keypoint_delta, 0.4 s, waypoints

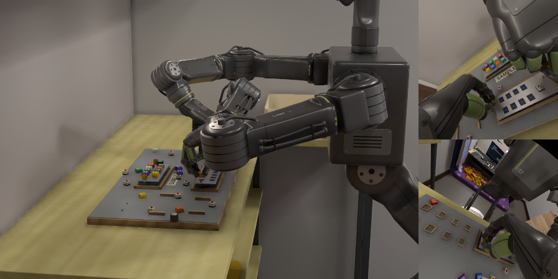R -7 499 1785, 0 100 0, 97 0 -25, 5, tips 16 37 124, 24 57 125, 7 56 125, -10 42 59, -22 41 53. L -23 514 1638, 0 100 0, 100 0 -8, 4, tips 16 -36 124, 24 -54 125, 6 -56 125, -10 -43 56, -22 -41 51. Base. Camera 581, 0 26 97, 100 0 0

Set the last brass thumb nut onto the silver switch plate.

R502512488506500498497500504t500508498i499498500m500495498r500501499l500500499 L500500500496500501505500500t500490496i498506498m500506497r500500500l500500500 B500500500
